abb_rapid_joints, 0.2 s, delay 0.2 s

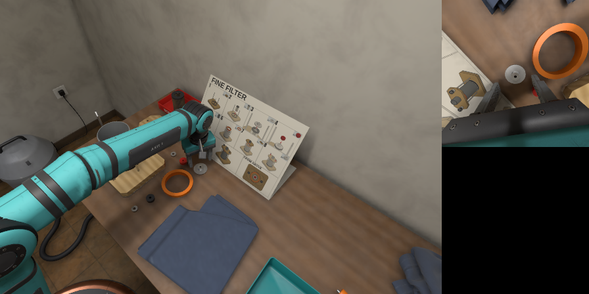R joints 6 10 96 0 74 -63, 747 -69 879, 0 0 -100, -84 54 1, 67. Base. Camera 281 -432 1654, 56 33 -76, 52 -85 1
MoveAbsJ [5.8,10.0,96.3,0.2,73.7,-63.2], vmax, fine, tool0;
g_MoveTo 66.5;
Set_base [0.0,0.0,0.0];

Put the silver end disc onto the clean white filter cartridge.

MoveAbsJ [5.8,10.3,97.4,0.0,72.1,-63.0], vmax, fine, tool0;
Set_base [0.0,-0.1,0.0];
